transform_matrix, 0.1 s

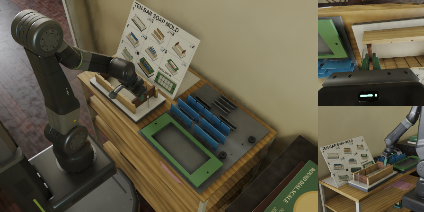R 404 -2 810, 32 1 -95, -5 100 0, 9. Base. Camera -101 -710 1824, 41 47 -78, 75 -66 0
matrix: -0.945 -0.051 0.324 0.404 -0.049 0.999 0.015 -0.002 -0.324 -0.002 -0.946 0.810; gripper: 0.009
base: 0.000 0.000 0.000

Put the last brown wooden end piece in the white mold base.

matrix: -0.944 -0.051 0.325 0.404 -0.048 0.999 0.016 -0.002 -0.325 -0.001 -0.946 0.798; gripper: 0.000
